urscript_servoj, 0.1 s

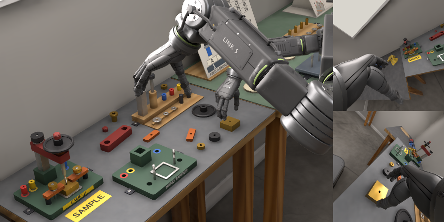R joints -1 62 -11 107 88 -62 -52, 411 -314 58, 0 0 -100, 44 90 0, 62, tips 13 2 105, 20 77 105, 5 77 105, -8 34 56, -18 33 50. L joints 163 68 -129 113 101 -81 40, 441 310 472, 0 0 -100, -100 0 0, 81, tips 13 10 103, 18 -89 104, 3 -90 105, -11 -90 102, -24 -88 86. Torso joints 799. Base. Camera 135 1287 1010, 26 -83 -50, -96 -26 -7
servoj([-0.0221, 1.0902, -0.1844, 1.8629, 1.5432, -1.0819, -0.9055]) # right
rq_move(60) # right
set_thumb([0.013, 0.002, 0.105]) # right
set_index([0.020, 0.077, 0.105]) # right
set_middle([0.005, 0.077, 0.105]) # right
set_ring([-0.008, 0.034, 0.056]) # right
set_little([-0.018, 0.033, 0.050]) # right
servoj([2.8531, 1.1797, -2.2434, 1.9697, 1.7547, -1.4186, 0.6972]) # left
rq_move(0) # left
set_thumb([0.013, 0.010, 0.103]) # left
set_index([0.018, -0.089, 0.104]) # left
set_middle([0.003, -0.090, 0.105]) # left
set_ring([-0.011, -0.090, 0.102]) # left
set_little([-0.024, -0.088, 0.086]) # left
set_torso([0.799])
set_base([0.000, 0.000, 0.0000])

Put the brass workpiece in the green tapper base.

servoj([-0.0202, 1.0680, -0.2013, 1.8337, 1.5311, -1.0721, -0.9328]) # right
rq_move(67) # right
set_thumb([0.013, 0.003, 0.105]) # right
set_index([0.020, 0.075, 0.105]) # right
set_middle([0.005, 0.074, 0.105]) # right
set_little([-0.017, 0.033, 0.050]) # right
set_base([0.000, 0.000, -0.0001])
